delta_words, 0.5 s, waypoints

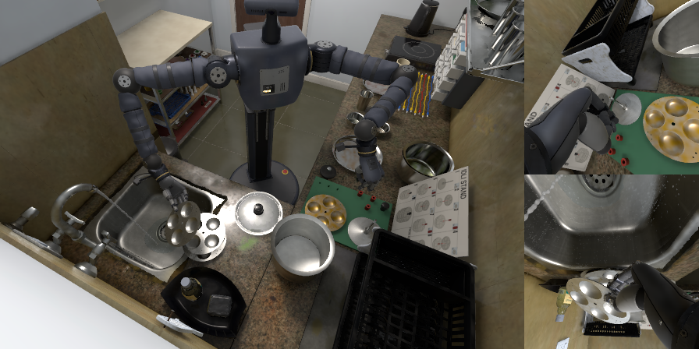R -329 929 497, 43 -6 -90, 36 93 12, 0, tips 16 43 124, 22 54 126, 5 52 125, -12 51 121, -27 49 109. L 381 824 539, 0 100 0, -35 0 94, 0, tips 21 -44 80, 18 -47 124, 6 -44 75, -10 -40 66, -22 -39 60. Base. Camera 1028, 1 81 59, 100 -1 0

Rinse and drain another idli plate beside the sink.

R right 22 up 8 near 9 tipnear 11 ccw 12 tipleft 14t502542473i496472484m500489494r501496498l500501499 L right 0 tipaway 0t500500500i499500499m500499499r500500500l500500500 B500500500
